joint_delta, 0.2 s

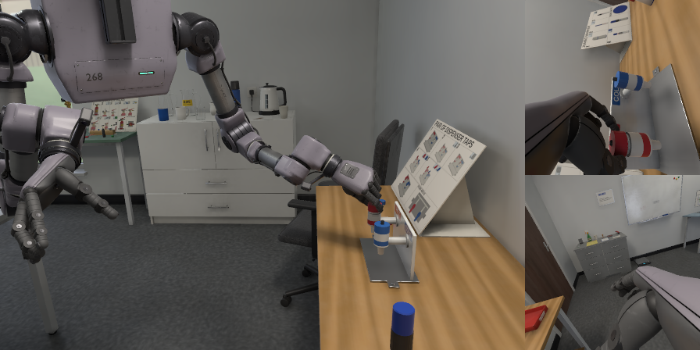R joints -8 5 143 164 82 -97, 455 -211 289, 68 30 -67, 38 -93 -2, 96, tips 15 -12 123, 26 105 124, 5 106 125, -16 106 122, -40 102 103. L joints -16 25 102 -25 -42 12, 439 495 129, 20 63 -75, -98 11 -17, 19, tips 13 -21 124, 22 -67 125, 5 -44 63, -12 -42 56, -27 -39 51. Torso joints 557. Base. Camera 1054 -288 525, -78 55 -30, 58 81 -5

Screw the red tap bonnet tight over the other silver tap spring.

R499497500498499498500 L499522511543476588501t500501500i500498500m500500500r500500500l500500500 B500500500
